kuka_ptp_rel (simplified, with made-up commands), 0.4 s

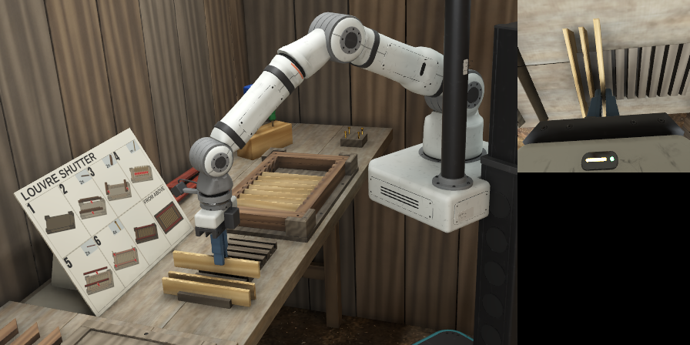R joints -89 57 69 0 54 54, 74 678 76, 0 1 -100, 57 -82 0, 7. Torso joints 529. Base. Camera -1087 1289 769, 79 -49 -36, -55 -83 -7

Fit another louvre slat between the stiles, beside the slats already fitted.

PTP_REL {A1 3.71, A2 -9.02, A3 14.28, A4 0.00, A5 -5.27, A6 -3.70}
GRIP(0.0)
